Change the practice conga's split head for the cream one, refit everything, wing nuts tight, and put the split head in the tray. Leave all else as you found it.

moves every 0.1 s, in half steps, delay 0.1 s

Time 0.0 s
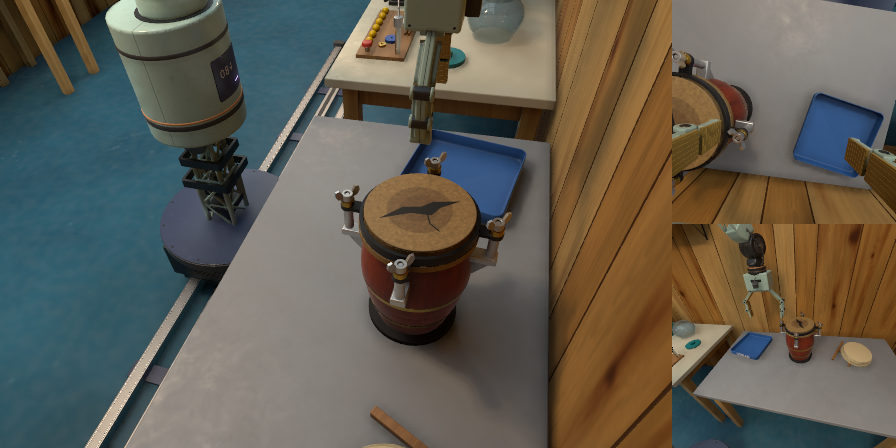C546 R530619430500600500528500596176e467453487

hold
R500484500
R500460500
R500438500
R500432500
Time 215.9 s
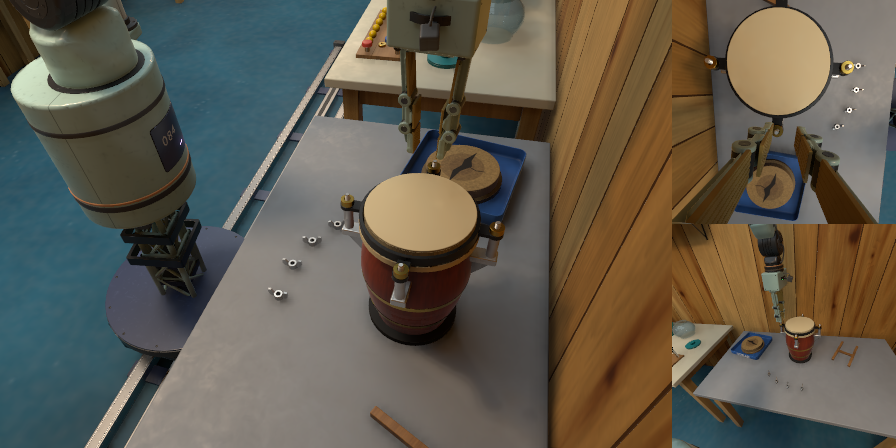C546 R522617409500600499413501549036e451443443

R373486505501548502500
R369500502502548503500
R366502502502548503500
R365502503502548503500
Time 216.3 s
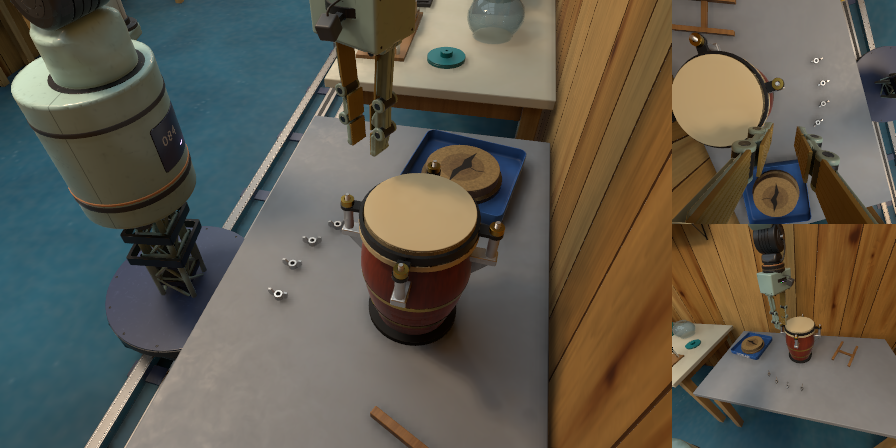C546 R495615410502600500434502576036e435434444

R371510501500548504500
R383536503502548506500
R401568504502548506500
R432602501502548506500
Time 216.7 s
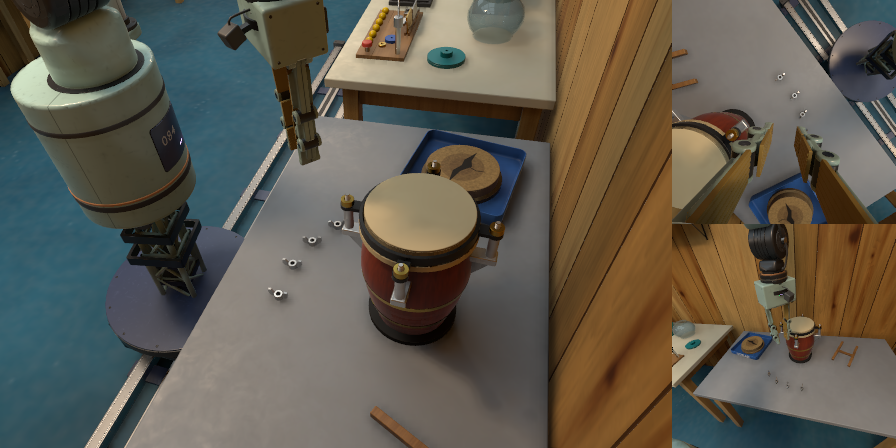C546 R469624410502600500468501595036e427431440

R459620502500548504500
R478626502500548504500
R482624502499544503500
R484620501498532501500
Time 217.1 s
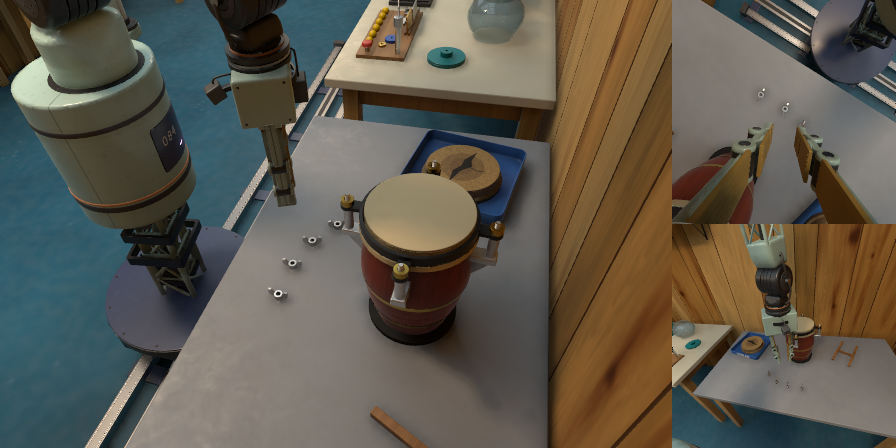C546 R465647410500600500497500600036e445447424

R484618501498520501500
R487604501500518500500
R491594501500524500500
R496574500499522498500
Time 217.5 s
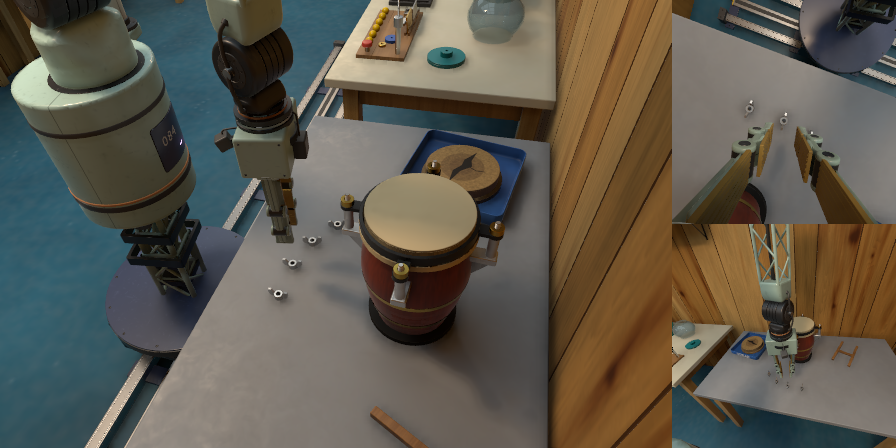C546 R462670410499600501514499599036e462467410

R497560499499516498500
R497534499499508498500
R500512500
hold
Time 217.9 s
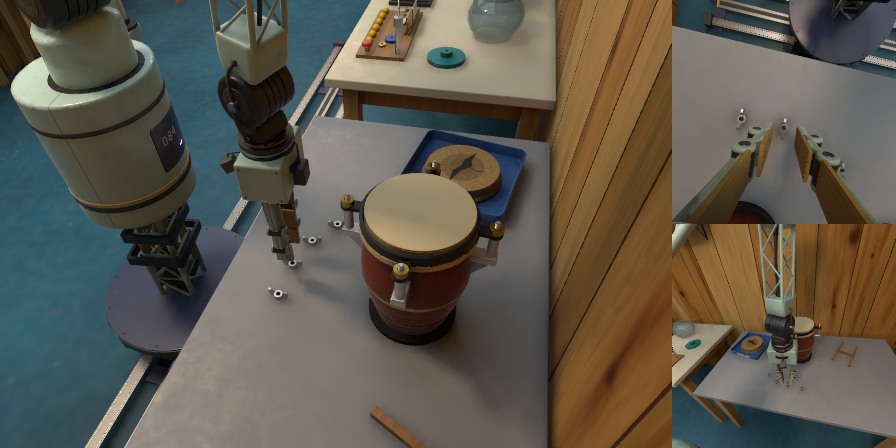C546 R462678410500600500521500598036e467476406

hold
R500526500
R500550500498502501500
R502556499
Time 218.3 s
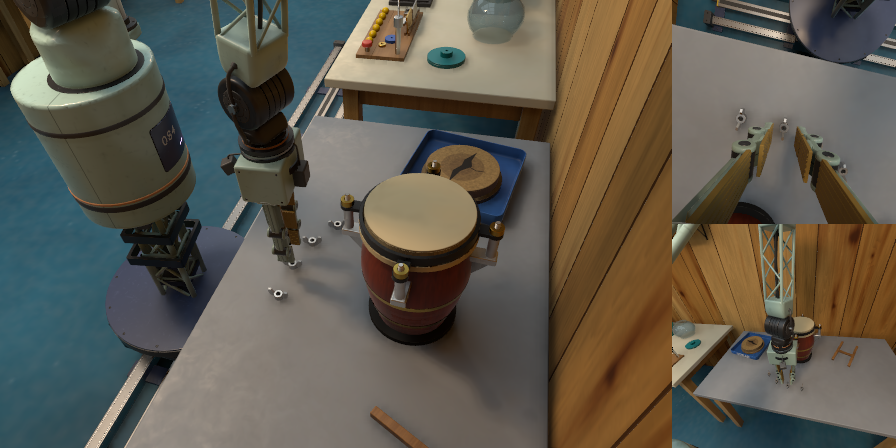C546 R462683410500600500522500598036e470481404

R503538501
R498516501
R500506500
hold
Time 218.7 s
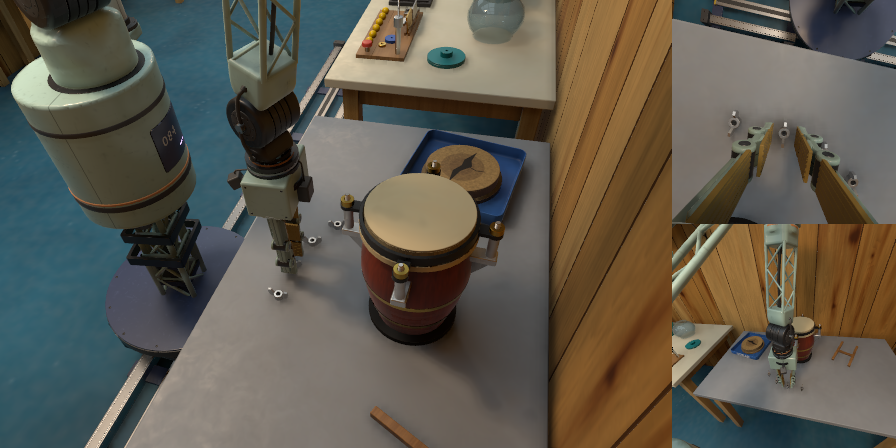C546 R462688410500600500522501598036e473486402

R500500500500500500464
hold
hold
hold
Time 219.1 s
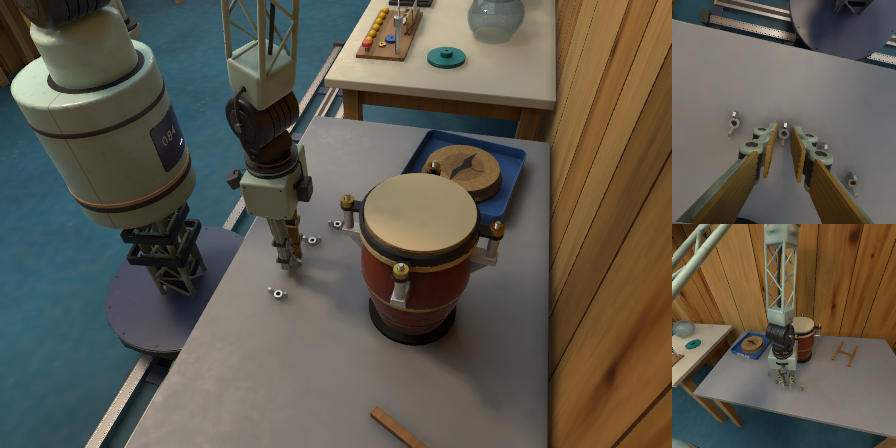C546 R462688410500600499522501598003e473486402

hold
hold
hold
hold
R500466500500486500500
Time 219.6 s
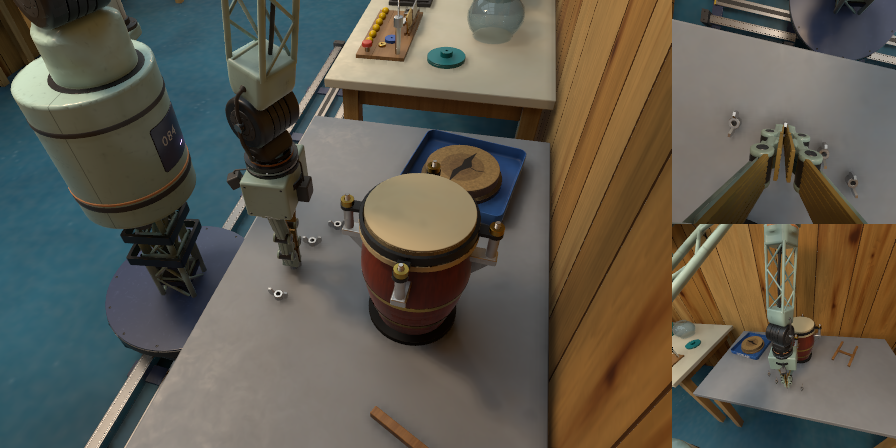C546 R462688410500600499522501598003e473486402

R500434500500470500500
R502412499500448500500
R507414496501432502500
R508406497501432502500
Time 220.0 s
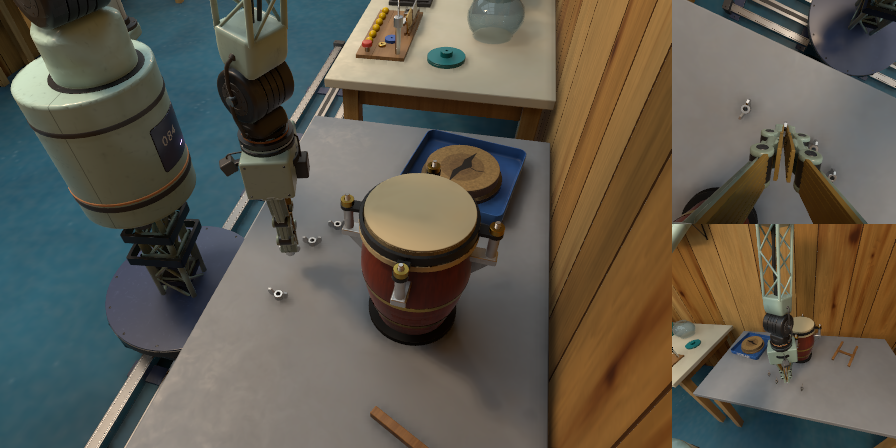C546 R463672410500600499488501599003e464470409

R511398495503442501500
R513396494500444500500
R512396493501440502500
R512404493500432500500
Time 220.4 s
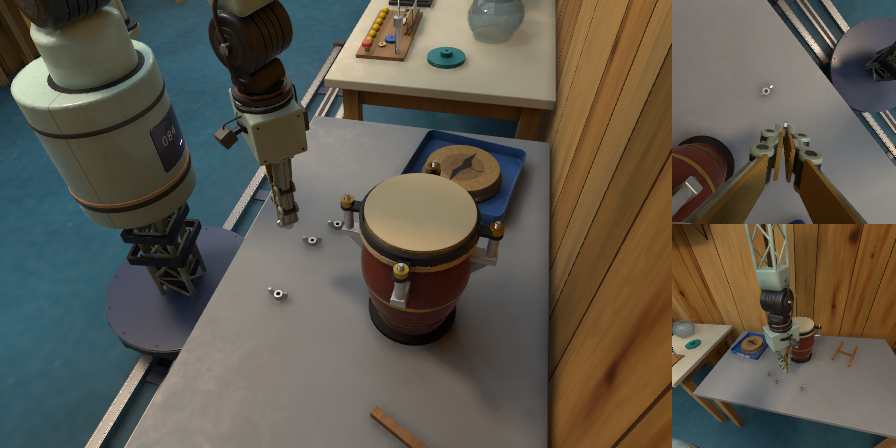C546 R465651409501600499447501585003e448450421

R510412494501424502500
R511414495501418502500
R513414494500416500500
R518414491500414500500
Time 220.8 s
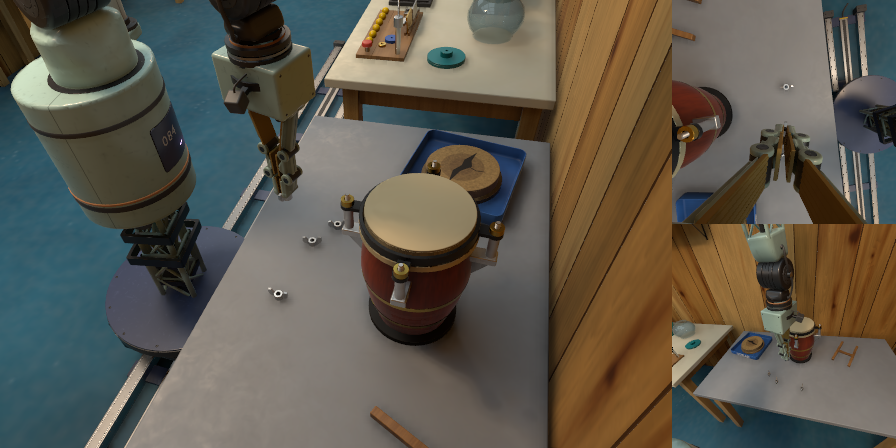C546 R467632408500600500410500543003e434437432

R523416488500414500500
R536422482501416502500
R548432474501416502500
R562458468501416502500
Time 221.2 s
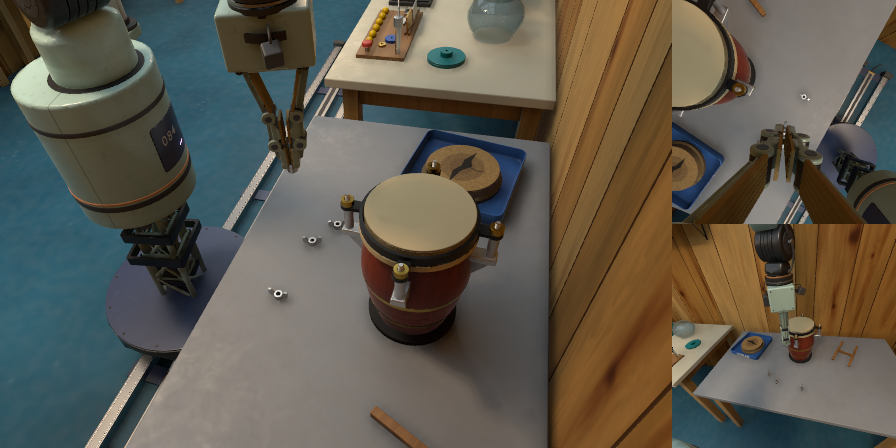C546 R474616404500600500402500483003e425430440

R571482462500416500500
R567504464499426498500
R554514473499440498500
R531512485500464496500
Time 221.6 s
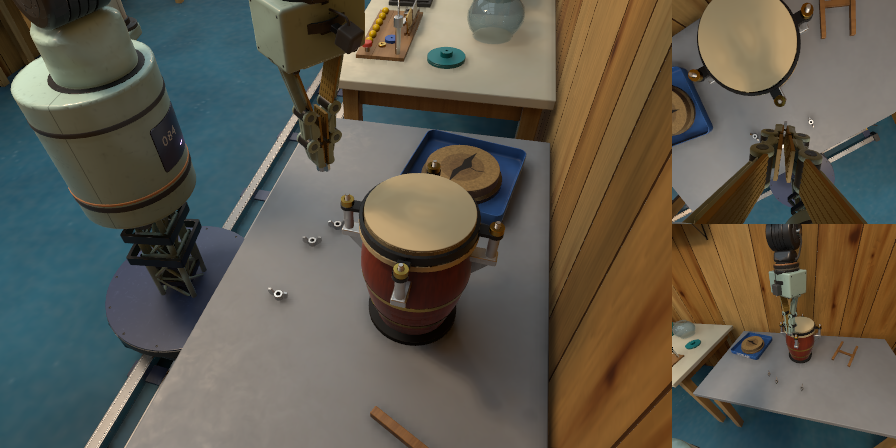C546 R487615397498600501426499432003e432434437

hold
R501500497498498497500
hold
R500500500
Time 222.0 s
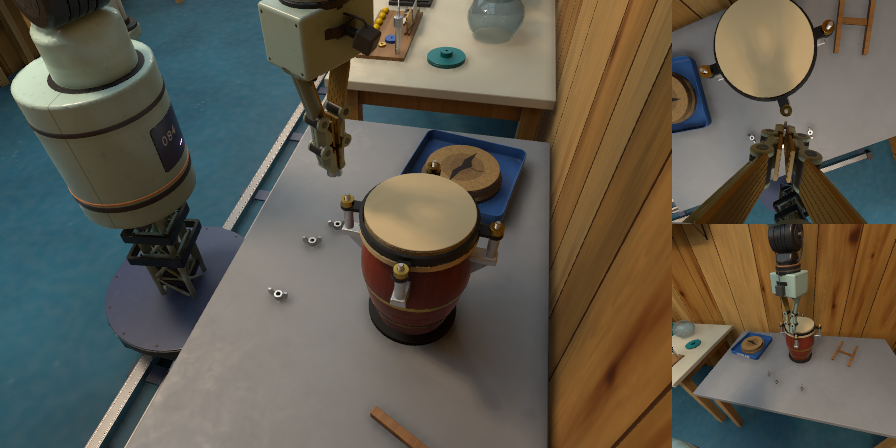C546 R488615397500600500428500430003e432434436

R502500499
R511504491
R521510477
R527514471
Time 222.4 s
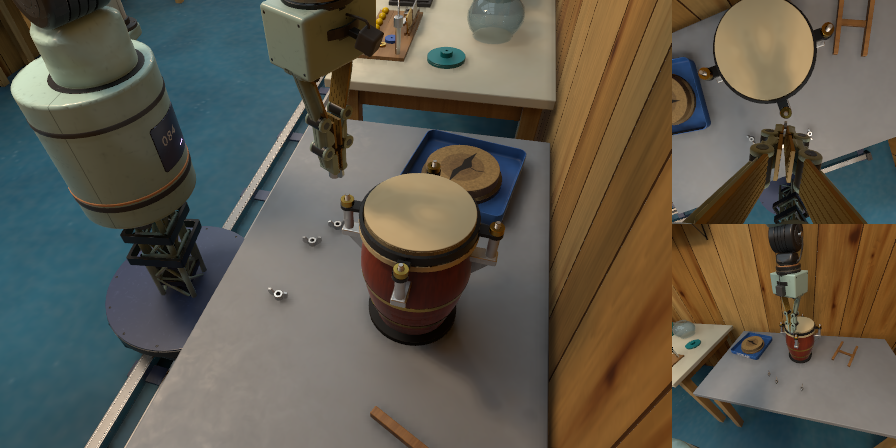C546 R490616395500600500428500430003e434436435

R523514476
R515516486
R506520494
R502524499
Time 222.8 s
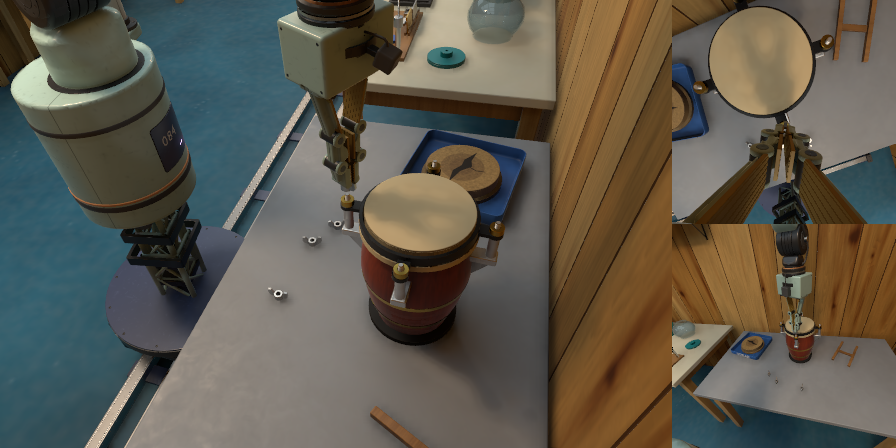C546 R493620391500600500428500430003e438439431

R498524501
R500516500
hold
hold
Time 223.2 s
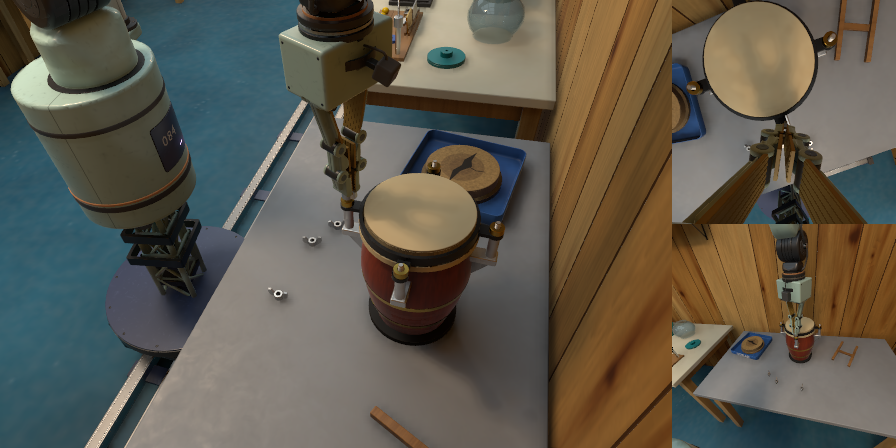C546 R493623392500600500428500430003e439441430

R500504500500534500500
R500504500500568500500
R500504500500586500500
R500504500500588500500
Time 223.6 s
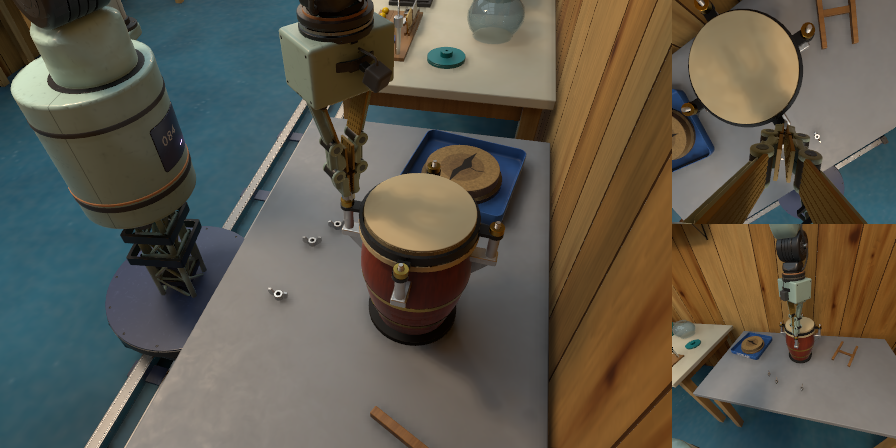C546 R493623392500600500405500470003e439441430

R500504500500588500500
R500502500500586500500
R500502500500586500500
R500502500500588500500
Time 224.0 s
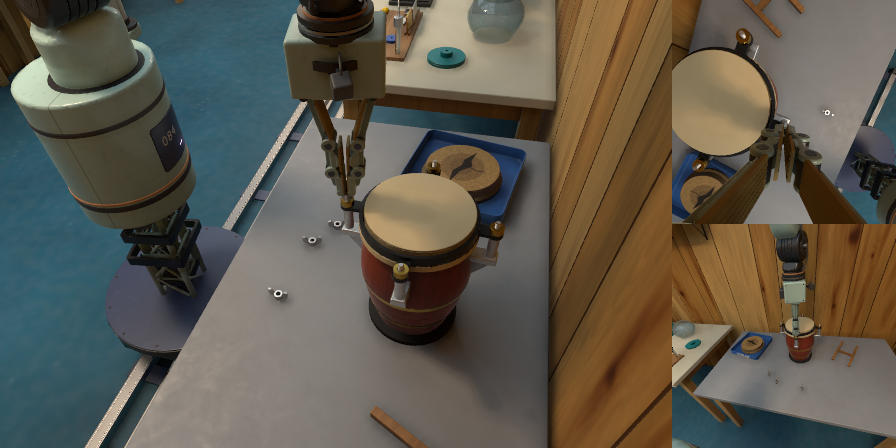C546 R493623392500600500403500523003e439441430

R500502500500588500500
R500502500500586500500
R500502500500586500500
R500502500500588500500
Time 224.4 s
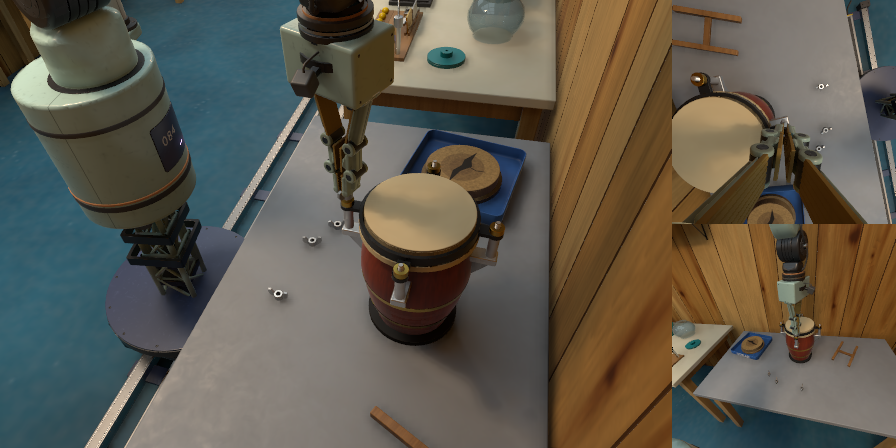C546 R493623392500600500435500576003e440441430

R500502500500588500500
R500502500500588500500
R500502500500586500500
R500502500500586500500
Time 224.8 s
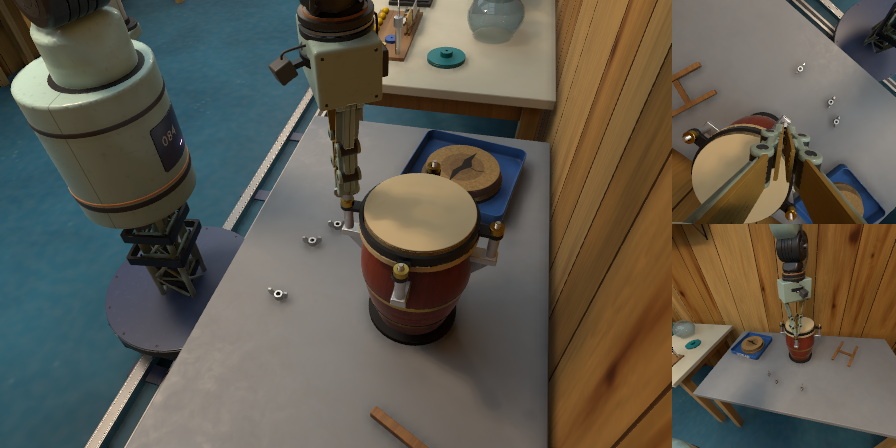C546 R493623391500600500492500600003e440441430

R500502500500576500510
R500502500500546500505
hold
hold
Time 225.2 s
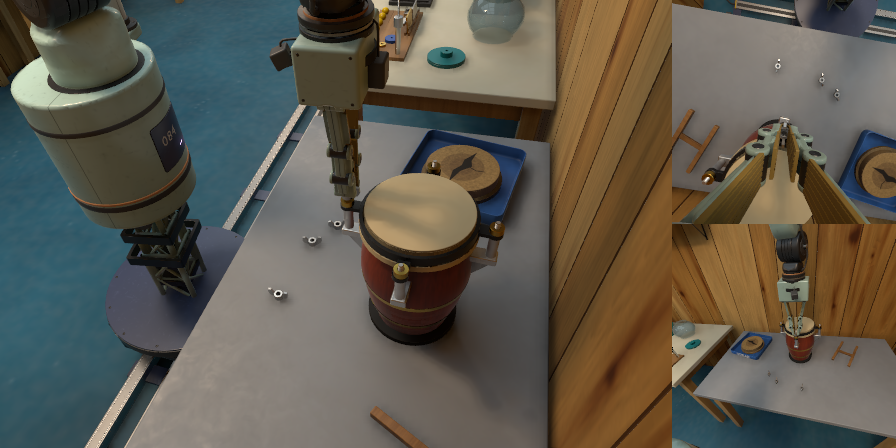C546 R493623391500600500527500596011e440441430

R504498500500500500500
R525498494
R544498487
R554500485
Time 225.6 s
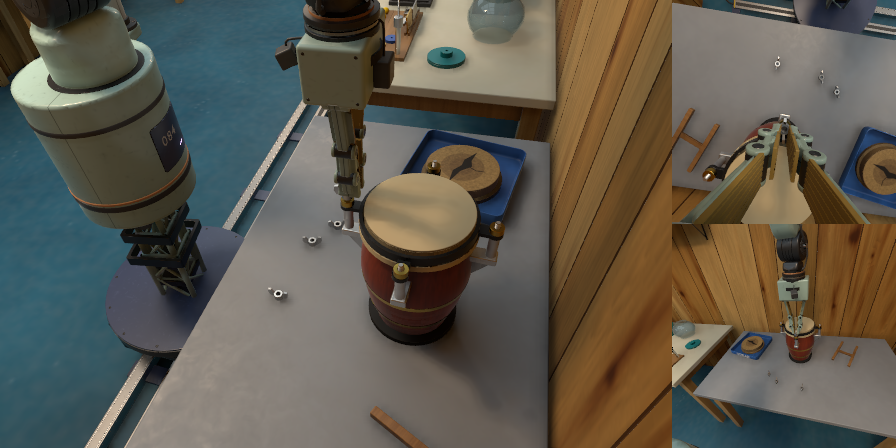C546 R498623390500600500527500596011e442442430

R544500479
R514500465
R474500459
R438500480
